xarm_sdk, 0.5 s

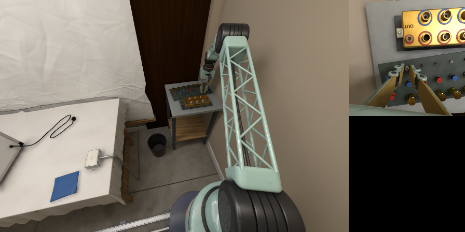R 1000 -305 38, 0 0 -100, 20 98 0, 21. Camera 56 194 859, 63 -13 -77, -20 -98 0
arm.set_servo_cartesian([1000.3, -304.6, 37.8, 179.9, 0.1, 168.5])
arm.set_gripper_position(103)

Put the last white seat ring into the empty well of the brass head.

arm.set_servo_cartesian([998.7, -304.3, 48.6, 179.9, 0.2, 168.4])
arm.set_gripper_position(52)
